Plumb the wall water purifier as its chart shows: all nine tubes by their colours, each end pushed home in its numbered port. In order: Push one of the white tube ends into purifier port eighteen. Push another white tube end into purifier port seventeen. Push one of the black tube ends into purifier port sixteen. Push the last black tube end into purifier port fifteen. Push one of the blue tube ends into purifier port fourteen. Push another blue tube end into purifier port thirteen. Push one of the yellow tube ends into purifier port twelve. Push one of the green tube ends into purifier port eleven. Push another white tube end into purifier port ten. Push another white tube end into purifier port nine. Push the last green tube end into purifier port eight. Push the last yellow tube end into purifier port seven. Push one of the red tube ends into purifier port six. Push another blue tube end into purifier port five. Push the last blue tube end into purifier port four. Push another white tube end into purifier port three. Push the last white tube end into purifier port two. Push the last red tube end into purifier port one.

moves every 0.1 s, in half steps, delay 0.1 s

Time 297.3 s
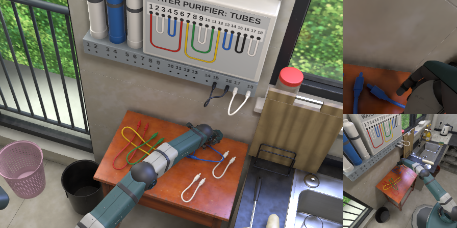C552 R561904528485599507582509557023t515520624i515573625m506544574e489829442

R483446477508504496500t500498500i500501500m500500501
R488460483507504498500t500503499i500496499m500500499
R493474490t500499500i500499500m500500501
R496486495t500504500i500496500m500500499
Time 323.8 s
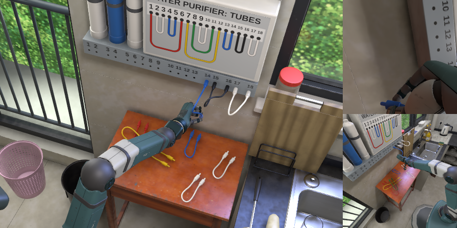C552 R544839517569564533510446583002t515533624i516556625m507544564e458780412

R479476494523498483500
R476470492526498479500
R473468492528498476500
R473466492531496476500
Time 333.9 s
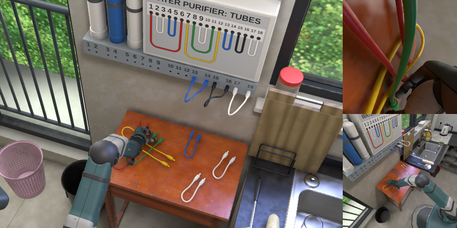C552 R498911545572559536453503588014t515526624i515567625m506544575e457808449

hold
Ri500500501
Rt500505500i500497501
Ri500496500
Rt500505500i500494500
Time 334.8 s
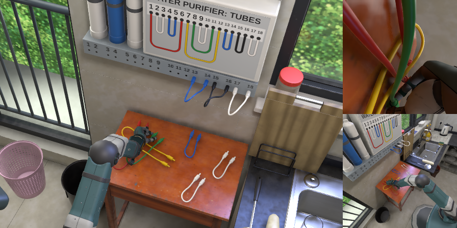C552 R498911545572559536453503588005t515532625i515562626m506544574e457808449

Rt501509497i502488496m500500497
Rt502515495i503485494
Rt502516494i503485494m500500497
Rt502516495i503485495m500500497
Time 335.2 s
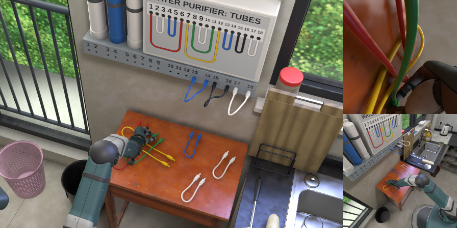C552 R498911545572559536453503588003t515534624i516558625m506544572e457808449

Rm500500497
Rm500500497
R500496500498498499500i502484494m500500497
R500490500498498496500
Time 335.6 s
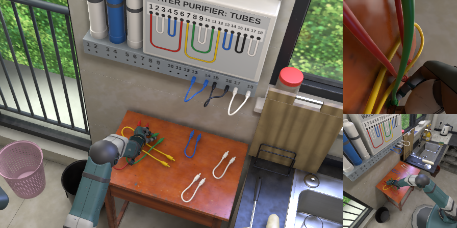C552 R498911545572559537453503588002t515534624i517559626m506544569e457808449

R500480500498498496500t501512496i501486495m500500497
R500474500t501508498i501491497m500500497
R500474500t501506498i501493498m500500497
R500480500m500501498
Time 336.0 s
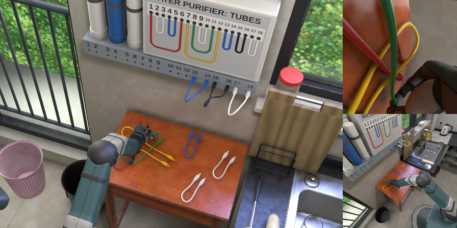C552 R498907545573558537452505587003t516534624i516559626m506544565e457806447

R500488500
R502494501
hold
hold
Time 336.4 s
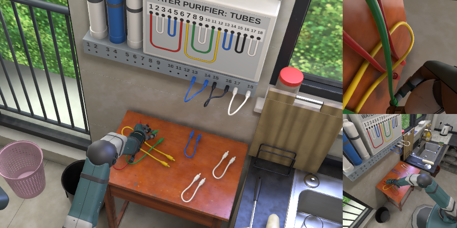C552 R498905545573558537452505587004t516533624i516559626m507545564e456804446

hold
hold
hold
hold
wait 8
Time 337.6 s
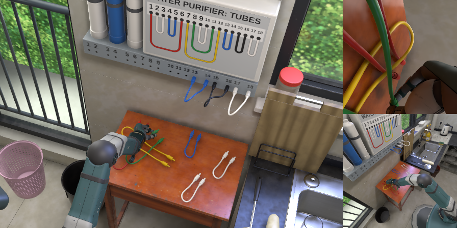C552 R498905545573558537452505587004t516533624i516559626m507545564e456804446

hold
hold
hold
hold
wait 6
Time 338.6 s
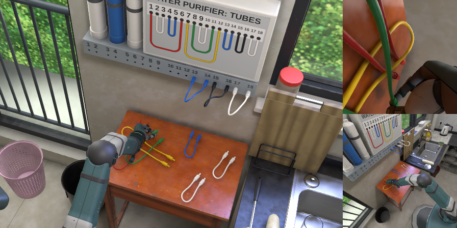C552 R498905545573558537452505587004t516533624i516559626m507545564e456804446

hold
hold
hold
hold
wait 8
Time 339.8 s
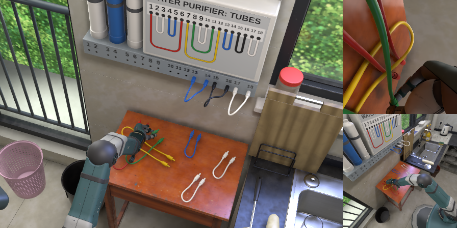C552 R498905545573558537452505587004t516533624i516559626m507545564e456804446

hold
hold
hold
hold
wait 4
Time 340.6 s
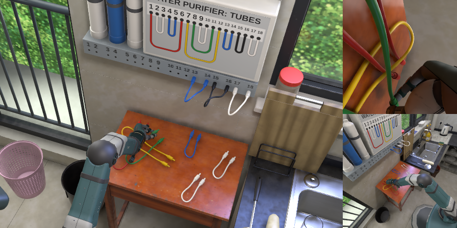C552 R498905545573558537452505587004t516533624i516559626m507545564e456804446

hold
hold
hold
hold
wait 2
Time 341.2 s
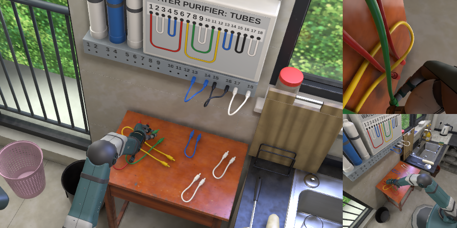C552 R498905545573558537452505587004t516533624i516559626m507545564e456804446

hold
hold
hold
hold
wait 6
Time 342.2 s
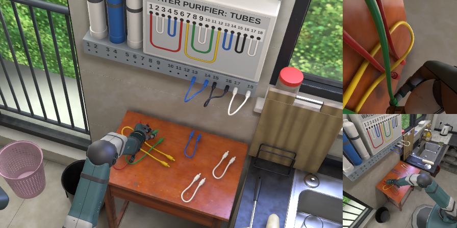C552 R498905545573558537452505587004t516533624i516559626m507545564e456804446

hold
hold
hold
hold
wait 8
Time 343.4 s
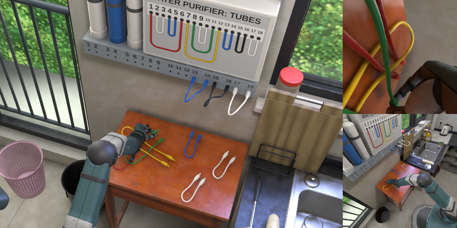C552 R498905545573558537452505587004t516533624i516559626m507545564e456804446

hold
hold
hold
hold
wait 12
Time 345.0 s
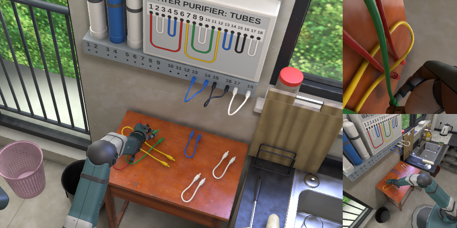C552 R498905545573558537452505587004t516533624i516559626m507545564e456804446

hold
hold
hold
hold
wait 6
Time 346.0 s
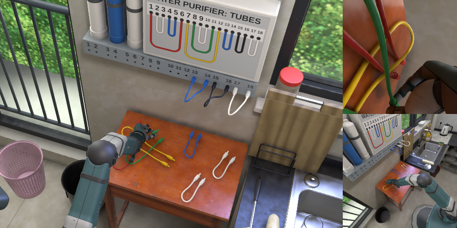C552 R498905545573558537452505587004t516533624i516559626m507545564e456804446

hold
hold
hold
hold
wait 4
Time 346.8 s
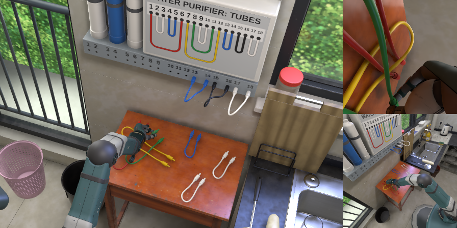C552 R498905545573558537452505587004t516533624i516559626m507545564e456804446

Rt502507498
hold
hold
hold
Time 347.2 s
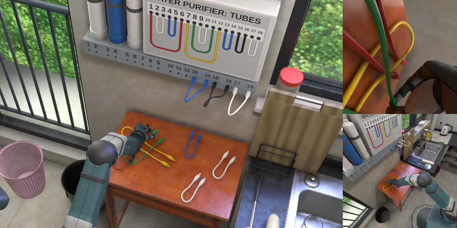C552 R498905545573558537452505587004t517533624i516559626m507545564e456804446

hold
hold
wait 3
Rt499507498
hold
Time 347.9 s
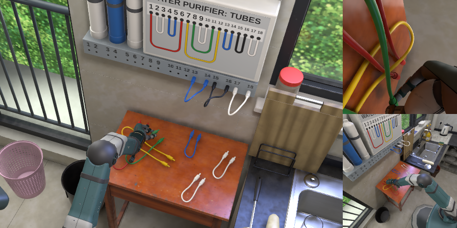C552 R498905545573558537452505587004t517533624i516559626m507545564e456804446

hold
hold
hold
hold
